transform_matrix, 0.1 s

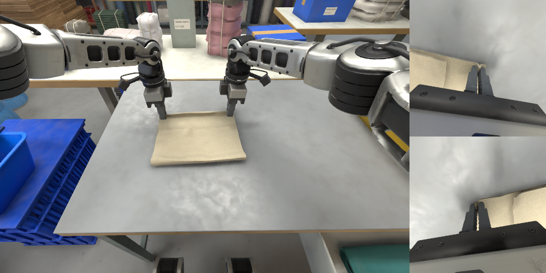R 586 -88 756, -3 5 -100, -100 -5 3, 6. L 570 142 756, -3 -4 -100, 100 6 -3, 5. Base. Head 0 49. Camera 117 0 1158, 66 0 -75, 0 -100 0
right matrix: 0.047 -0.998 -0.034 0.586 -0.998 -0.048 0.047 -0.088 -0.048 0.032 -0.998 0.756; gripper: 0.006
left matrix: -0.058 0.998 -0.029 0.570 0.998 0.057 -0.039 0.142 -0.038 -0.031 -0.999 0.756; gripper: 0.005
base: 0.000 0.000 0.000
head: 0.000 0.850

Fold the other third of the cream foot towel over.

right matrix: 0.046 -0.998 -0.041 0.583 -0.998 -0.048 0.045 -0.088 -0.047 0.039 -0.998 0.752; gripper: 0.007
left matrix: -0.059 0.998 -0.034 0.567 0.998 0.058 -0.040 0.142 -0.038 -0.036 -0.999 0.752; gripper: 0.004
head: 0.000 0.848
